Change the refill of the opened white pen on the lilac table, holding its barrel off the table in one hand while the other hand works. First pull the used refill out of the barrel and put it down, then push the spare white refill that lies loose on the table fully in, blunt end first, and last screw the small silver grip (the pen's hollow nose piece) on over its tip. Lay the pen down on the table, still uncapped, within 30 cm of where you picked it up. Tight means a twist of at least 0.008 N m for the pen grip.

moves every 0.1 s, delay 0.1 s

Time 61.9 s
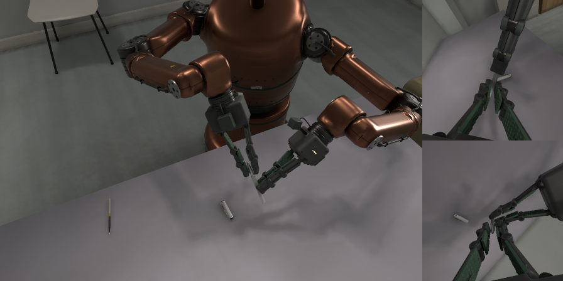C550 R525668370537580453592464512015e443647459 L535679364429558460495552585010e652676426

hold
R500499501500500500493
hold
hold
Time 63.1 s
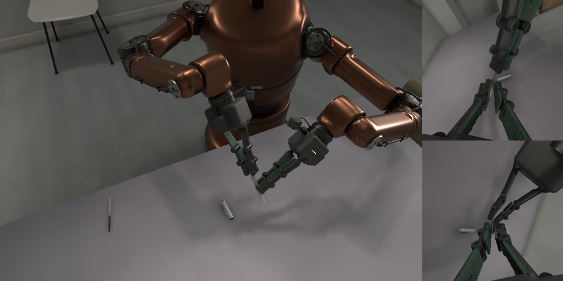C550 R525668370538580453562441449009e443647458 L535679364429558460495552585010e652676426

R499500501524551470500
R499500500524551470500e501505499
R499500500524551470500
R500500501524551470500
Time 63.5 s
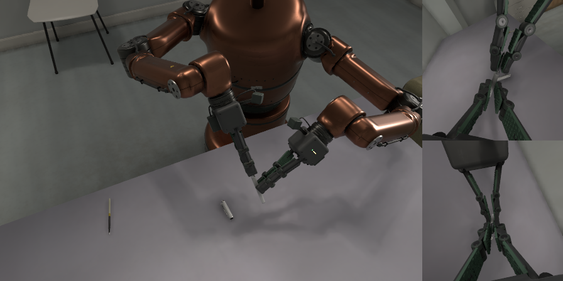C550 R525668370538580453496451413009e443648458 L534679364429558460495552585010e652676426

R500500501523551471500
R500500501524551471500
R500500501524551470500
R500500501524551470500
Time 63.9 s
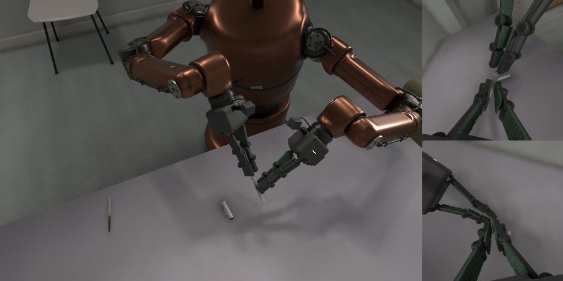C550 R525668370537580453432490428009e444648458 L535679364429558460495552585010e652676426

R500500501524551470500
R500500501524551470500
R501500501524551470500
R500500501524551470500
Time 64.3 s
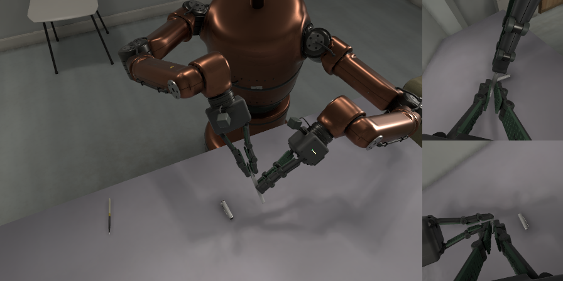C550 R525668370538580453408535485009e444649458 L535679364429558460495552585010e652676426

R500500501524550470500
R501500501524550470500
R501500501524551470500
R501500501524551471500
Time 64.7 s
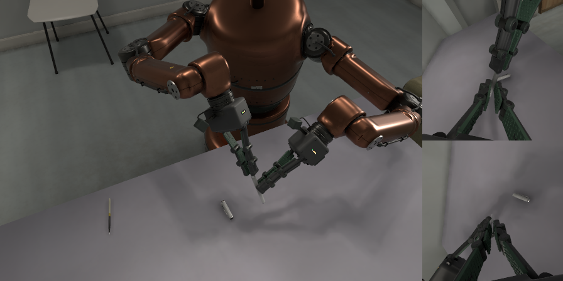C550 R525668370538580453437560550009e444649458 L535679364429558460495552585010e652676426

R501499501524551471500
R501500501524550470500
R500500501524551470500
R500500501519541475500
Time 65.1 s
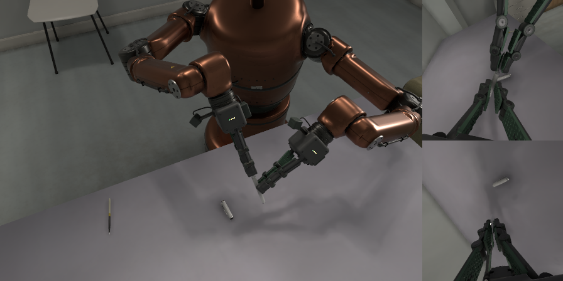C550 R525668370538580453504550587009e444650458 L535679364429558460495552585010e652676426

R500500501512525485500
hold
hold
hold
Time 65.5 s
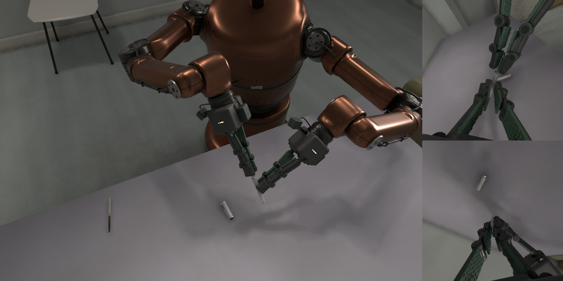C550 R525668370538580453538533586009e444650458 L535679364429558460495552585010e652676426

R501499501500500500506
hold
hold
hold
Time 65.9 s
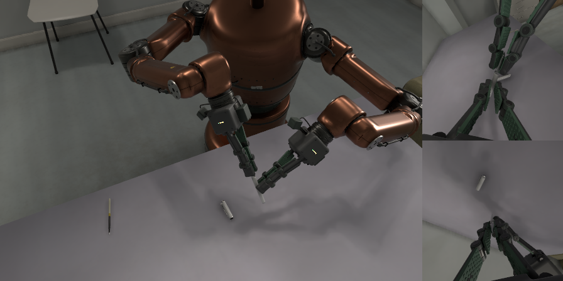C550 R525668370538580453538533587015e444650458 L535679364429558460495552585010e652676426

R499499500498497502500
R499499500492482511500
R499499500484465520500
R500499501478453527500
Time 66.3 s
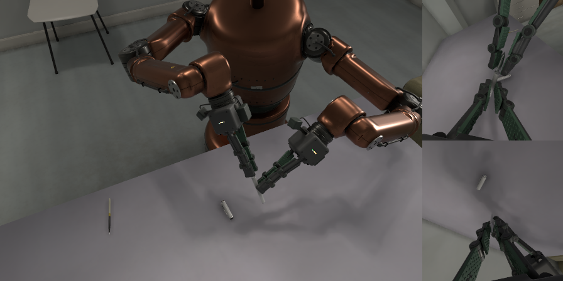C550 R525668370538580453525540588015e444649458 L535679364429558460495552585010e652676426

R500500501476450529500
R500500501476450530500
R500499500476449530500
R500499500476449530500
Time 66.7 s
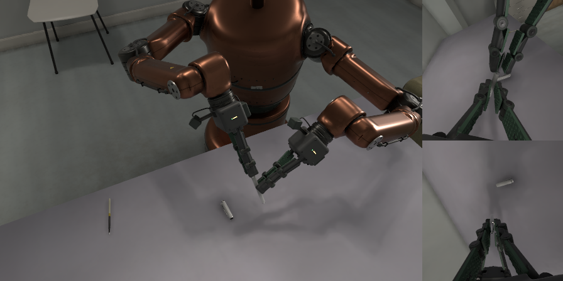C550 R525668370538580453457560567015e444649458 L535679364429558460495552585010e652676426

R500499500476449530500
R500499501476449530500
R500499501476449530500
R499499501476449530500
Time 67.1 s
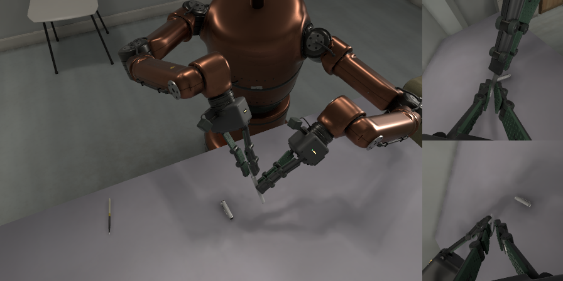C550 R525668370538580453411546507015e444648458 L535679364429558460495552585010e652676426

R499500500476449530500
R500499500476449530500
R500500500476449530500
R500499501476449530500
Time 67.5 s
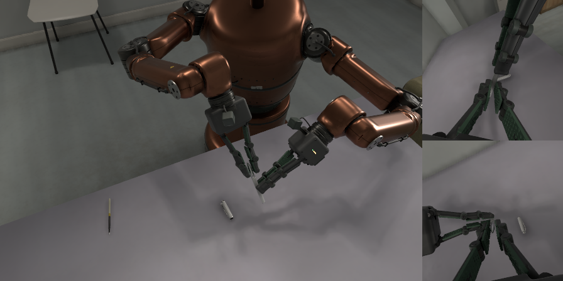C550 R525668370537580453418505443015e444648458 L535679364429558460495552585010e652676426

R500500501476449530500
R500499501476449530500
R500500500476449530500
R499499500476449530500
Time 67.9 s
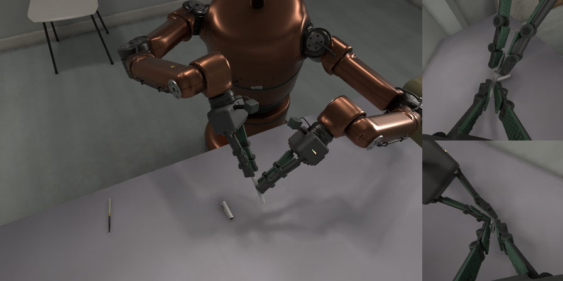C550 R525668370537580453473461412015e443647458 L535679364429558460495552585010e652676426

R500499500477449530500
R500499501477449530500
R500500501477449530500
R500500501476449530500
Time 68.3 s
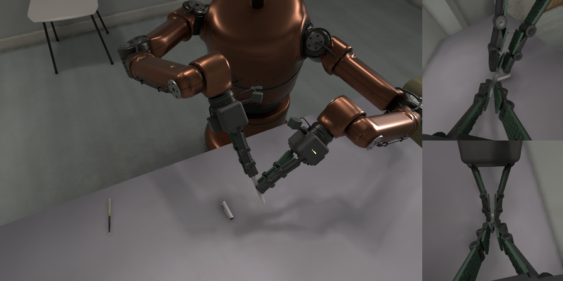C550 R525668370537580453544440433015e443647458 L535679364429558460495552585010e652676426

R500499501476449529500
R500499501476449530500
R500499500478452528500
R500500500484467520500
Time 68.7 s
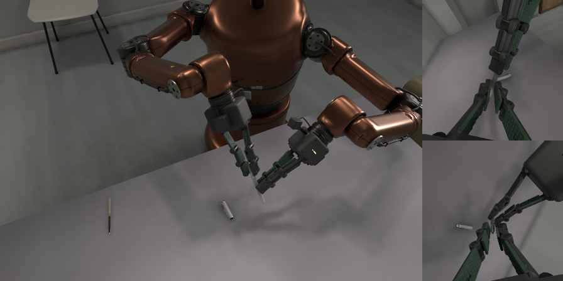C550 R525668370538580453589454493015e443647459 L535679364429558460495552585010e652676426

R500499500492483510500
hold
R500499501500500500494
hold
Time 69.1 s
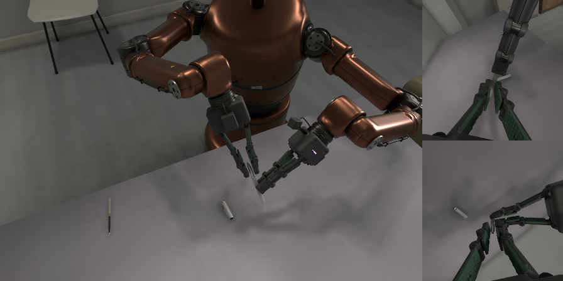C550 R525668370537580453593467517015e443646459 L535679364429558460495552585010e652676426

hold
R500499500500500500497
hold
hold
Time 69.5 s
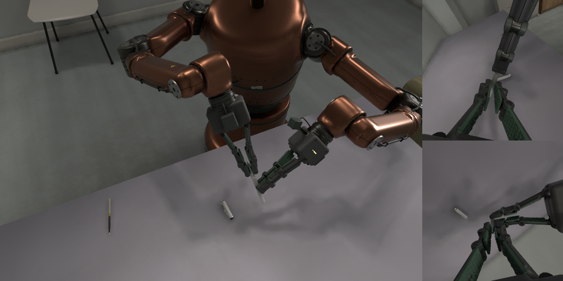C550 R525668370537580453593466517009e443646459 L535679364429558460495552585010e652676426

R500500501501503498500
R500500501508517490500
R500500501516534480500
R500499500522546473500
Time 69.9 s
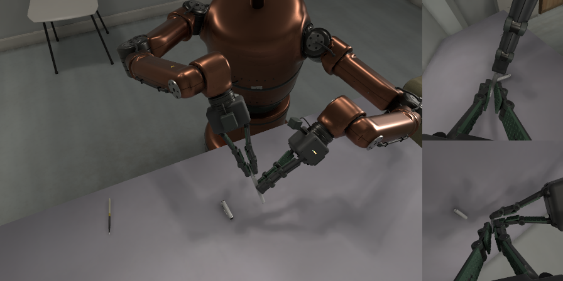C550 R525668370537580453591460505008e443646459 L535679364429558460495552585010e652676426

R500499500523550470500
R499499500523551470500e500504499
R499500501524551470500
R499500501524551470500
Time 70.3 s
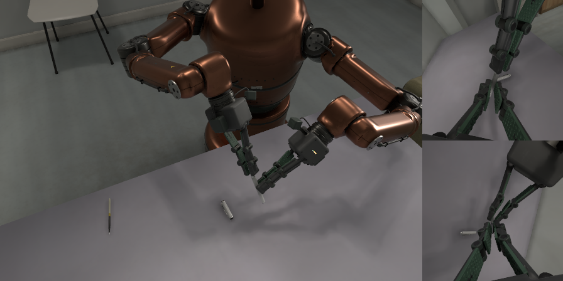C550 R525668370538580453556440443008e443647458 L534679364429558460495552585010e652676426

R500500500524551470500
R500500501524551470500
R500500501524551470500
R499500501524551470500
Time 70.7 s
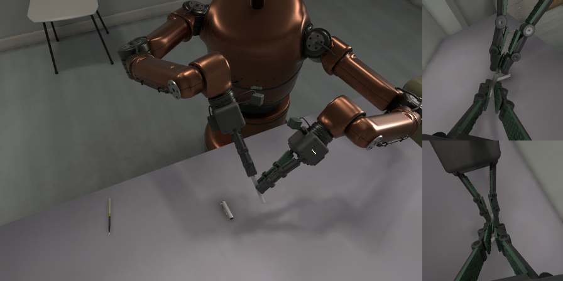C550 R525668370538580453487454412008e443648458 L535679364429558460495552585010e652676426

R499500501524551471500
R500500501524551471500
R500500501524551470500
R500500501524551470500
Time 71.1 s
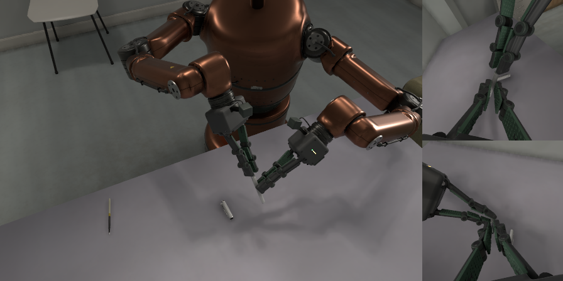C550 R525668370538580453426495433008e443648458 L534679364429558461495552585010e652676426

R500500501524551470500
R500500501524551470500
R500500501524551470500
R500500501524551470500
